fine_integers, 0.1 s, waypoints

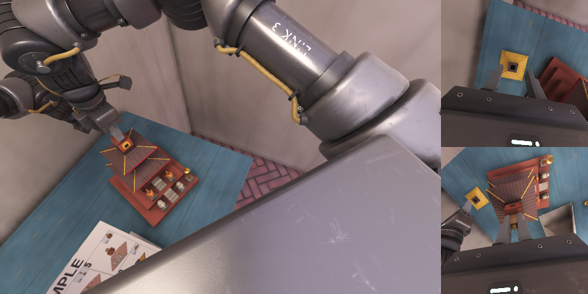R 513 79 288, 0 0 -100, -92 -40 0, 14. L 704 149 128, 21 -23 -95, -74 -67 0, 47. Base. Camera 110 -32 718, 47 -24 -85, -46 -89 0
51307,7899,28754,-26286,17178,-3,1353,70426,14856,12786,27311,-12085,4357,4655,0,0,0

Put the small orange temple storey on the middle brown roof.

51390,7867,28430,-26325,17186,28,2453,70460,14885,12806,27309,-12080,4347,4655,12,0,0
